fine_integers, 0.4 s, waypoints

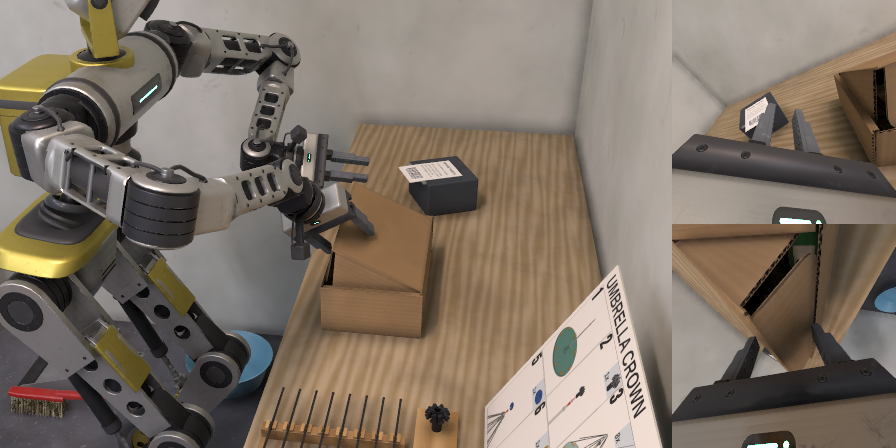R 450 -13 124, 41 55 -73, -86 -4 -50, 74. L 430 242 129, 97 20 -14, 7 -77 -64, 25. Base. Camera 695 -1247 858, -18 85 -49, 98 20 -1
44990,-1276,12429,-18515,15187,443,7356,43001,24178,12948,-19563,4917,-15746,2509,0,0,0

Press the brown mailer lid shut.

43082,-1184,11620,-18646,15938,1257,9607,44493,27403,12109,-18238,6805,-12994,2509,21,-5,1
